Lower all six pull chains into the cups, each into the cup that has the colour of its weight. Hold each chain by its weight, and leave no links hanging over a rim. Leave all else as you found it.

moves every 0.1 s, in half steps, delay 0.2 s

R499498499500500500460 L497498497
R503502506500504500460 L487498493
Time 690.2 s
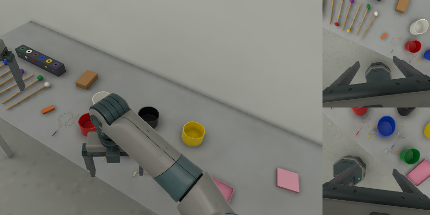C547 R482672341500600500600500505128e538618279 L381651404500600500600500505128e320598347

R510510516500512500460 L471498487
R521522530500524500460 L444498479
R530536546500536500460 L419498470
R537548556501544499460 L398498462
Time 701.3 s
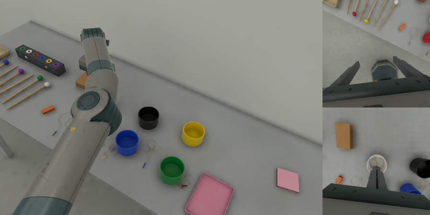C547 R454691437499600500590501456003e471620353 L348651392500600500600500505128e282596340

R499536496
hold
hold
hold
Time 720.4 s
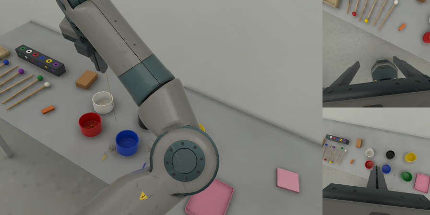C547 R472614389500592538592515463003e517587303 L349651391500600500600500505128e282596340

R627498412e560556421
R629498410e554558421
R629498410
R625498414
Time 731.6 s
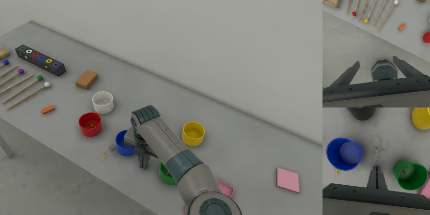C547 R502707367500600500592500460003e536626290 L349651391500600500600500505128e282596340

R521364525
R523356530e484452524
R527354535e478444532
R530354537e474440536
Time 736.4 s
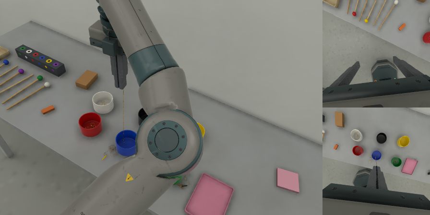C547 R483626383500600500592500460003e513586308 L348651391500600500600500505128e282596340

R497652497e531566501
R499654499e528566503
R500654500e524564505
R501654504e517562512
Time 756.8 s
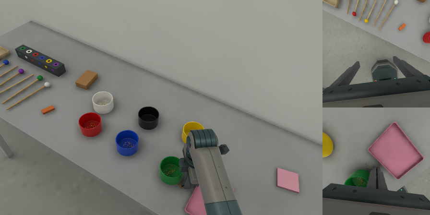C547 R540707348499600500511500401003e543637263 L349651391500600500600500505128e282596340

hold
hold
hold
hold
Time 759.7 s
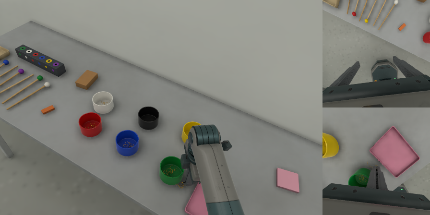C547 R541699349500600503511503401003e543637262 L349651391500600500600500505128e282596340

R522346523521500508500
R523346525522498506500
R522344523525500506500
R518344519525500506500
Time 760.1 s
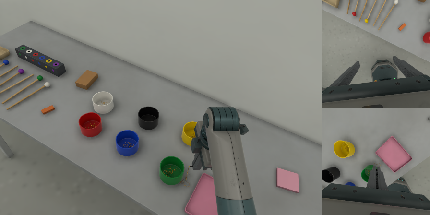C547 R544677353496599513511513401003e543635263 L348651391500600500600500505128e282596340

R512342513524500508500
R510346507522500506500
R503364503520500506500e492462521
R500390500518500505500e494466514
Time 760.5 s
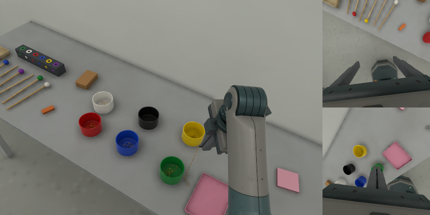C547 R547653356492596525510526404003e542631266 L349651391500600500600500505128e282596340

R499418499514500503500e497472511
R497436500510500502500e496478507
R491440508e493466515
R483434522e488450528
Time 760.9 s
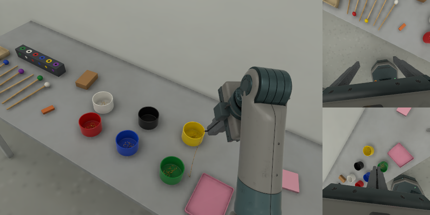C547 R548637357489594533510534407003e542626268 L349651391500600500600500505128e282596340

R474420539e481432546
R466410552
R456412567
R449422582
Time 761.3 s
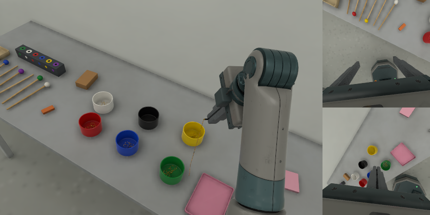C547 R546626360489593536509537407003e540620272 L349651391500600500600500505128e282597340

R437442602
R428462619
R419478630e444436595
R416488635e438442595
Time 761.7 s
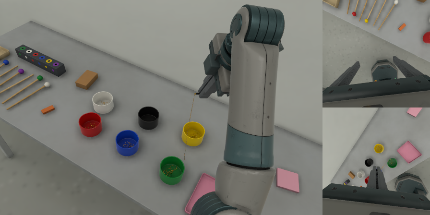C547 R538615373489593535509536407003e535607283 L349651391500600500600500505128e282596340

R415494637
R418496634
R422498624
R431498610
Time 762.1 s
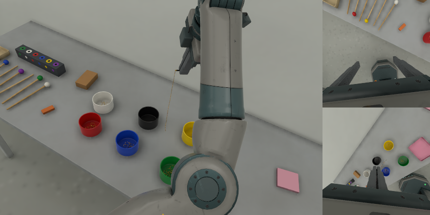C547 R525613394489593535510536407003e526597297 L349651391500600500600500505128e282596340

R441498592
R452498577
R462498561
R468496547
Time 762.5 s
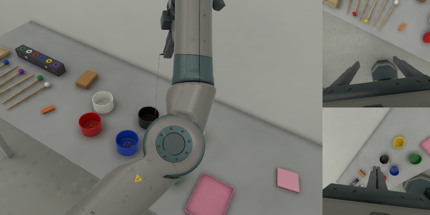C547 R516613410489593535509536407003e514592312 L348651392500600500600500505128e282596340

R477496531
R487496515
hold
hold
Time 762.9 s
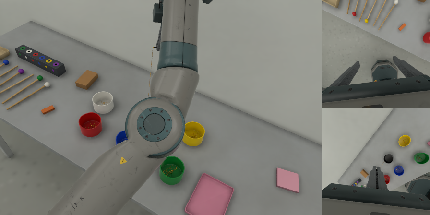C547 R511613419489593535510536407003e506590320 L348651391500600500600500505128e282596340

R497498497
hold
hold
hold
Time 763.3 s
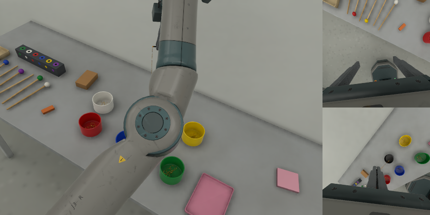C547 R511613420489593536509537407003e505590321 L349651391500600500600500505128e282596340

hold
R497496494
hold
hold
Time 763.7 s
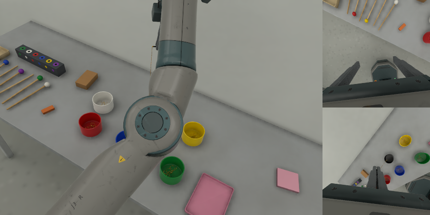C547 R510613420489593536509537407003e505590321 L349651391500600500600500505128e282596340

hold
hold
hold
hold
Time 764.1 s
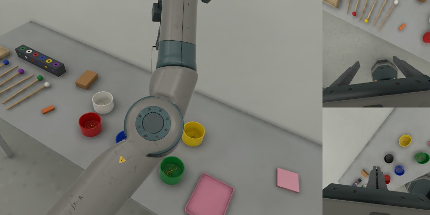C547 R510613419489593536509537407003e506590321 L349651391500600500600500505128e282596340

hold
hold
hold
hold
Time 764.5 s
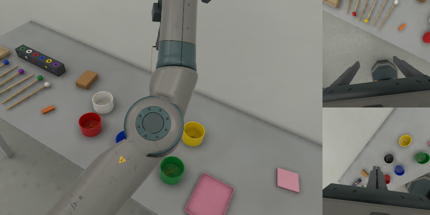C547 R510613419489593536509537407003e506590321 L349651391500600500600500505128e282596340

hold
hold
R497526497
R497558497499500499500e526528492
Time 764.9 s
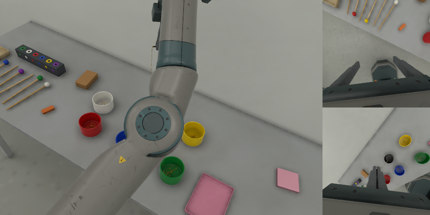C547 R510613419489593536509537407003e506590321 L349651391500600500600500505128e282596340

R497598497493500498500e533548491
R499626496489500497500e530550502
R497642497482500495500
R497652497478500494500
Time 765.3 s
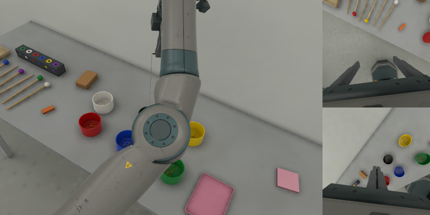C547 R510623419490593534510535407003e509594319 L349651391500600500600500505128e282596340

R497654497473500492500
R497654497470500492500
R497654497469500491500e466554557
R494654497471500489500e462556559
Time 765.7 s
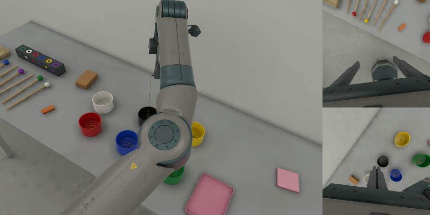C547 R510646420493597523511523403003e512602321 L348651391500600500600500505128e282596340

R487654495473500489500e463558554
R478654494478500491500e469564549
R473654492483500494500e479568539
R472652494489500497500e485568531
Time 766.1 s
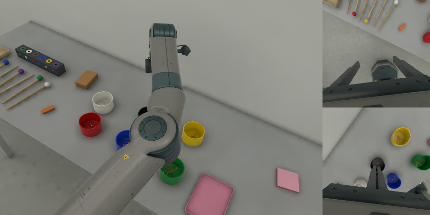C547 R510670420498600507511507401003e507611329 L348651391500600500600500505128e282596340

R480640494
R487624495
R493594496
R497564497
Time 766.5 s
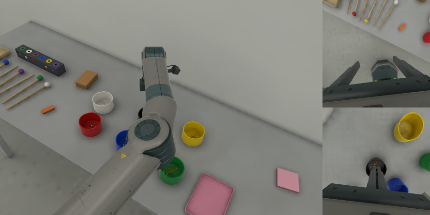C547 R506694419500600500511500401003e505620333 L349651391500600500600500505128e282596340

R497536497
hold
hold
hold
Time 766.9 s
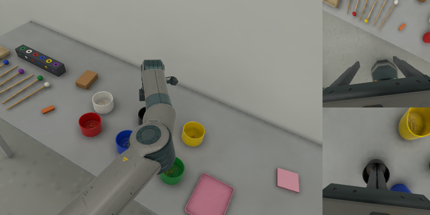C547 R506704419500600500511500401003e506627333 L349651391500600500600500505128e282596340

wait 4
R499496499
hold
hold
hold
R497496497500500500517
hold
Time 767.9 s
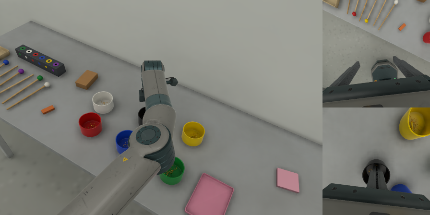C547 R506705419500600500511500401003e506627334 L349651391500600500600500505128e282596340

hold
hold
hold
hold
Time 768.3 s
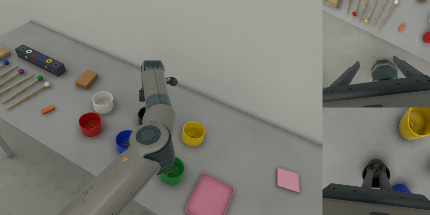C547 R506705419500600500511500401020e506627334 L349651391500600500600500505128e282596340

hold
hold
R500472497
R500446497
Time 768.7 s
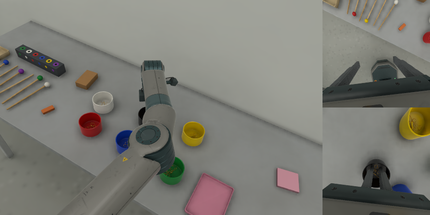C547 R506705419500600500511500401020e506627334 L349651391500600500600500505128e282596340

R497408497
R497382494e487446504
R492360483
R487352471
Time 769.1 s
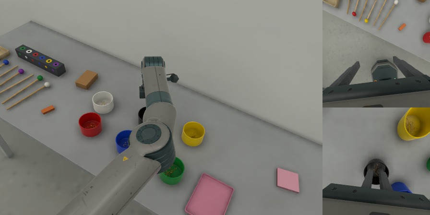C547 R506699419500600500511501401020e506625333 L349651391500600500600500505128e282596340

R480360453
R476378443
R474406441
R479432449
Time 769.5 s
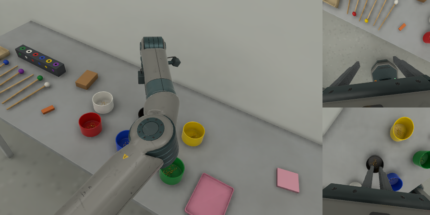C547 R504678416500600501511501401020e507614330 L348651391500600500600500505128e282596340

R484458466e507478485
hold
hold
hold
